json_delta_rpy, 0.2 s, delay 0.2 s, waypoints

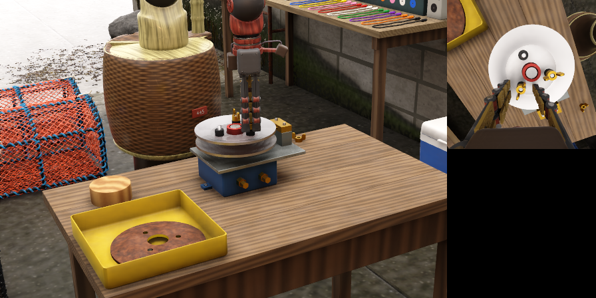R 684 -222 172, 1 0 -100, -79 61 0, 50. Base. Camera 1846 -1271 727, -71 59 -37, 65 76 -4

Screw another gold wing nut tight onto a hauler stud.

{"arm": {"position": {"x": 0.8, "y": -0.4, "z": -0.4}, "rotation": {"roll": -0.1, "pitch": 0.3, "yaw": 53.0}}, "base": {"forward": 0.0, "left": 0.4, "turn_left": 0.0}}
